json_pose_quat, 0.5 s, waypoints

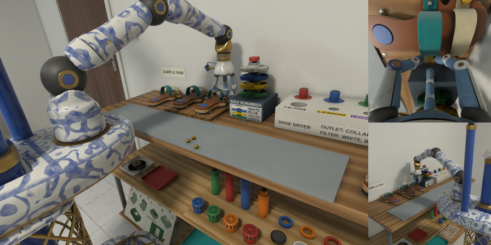R 657 -125 78, 0 0 -100, 87 -50 0, 27, tips 0 -21 146, 18 12 147, -18 12 147. Base. Camera -159 -640 370, 66 64 -40, 66 -74 -10
{"arm": {"position": [0.657, -0.125, 0.078], "rotation": [0.001, 0.866, 0.500, -0.001], "gripper": 0.027, "thumb": [0.000, -0.021, 0.146], "index": [0.018, 0.012, 0.147], "middle": [-0.018, 0.012, 0.147]}, "base": [0.000, 0.000, 0.000]}

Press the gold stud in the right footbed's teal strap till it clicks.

{"arm": {"position": [0.657, -0.126, 0.064], "rotation": [0.000, 0.868, 0.496, -0.001], "gripper": 0.023, "index": [0.017, 0.010, 0.146], "middle": [-0.017, 0.010, 0.146]}}
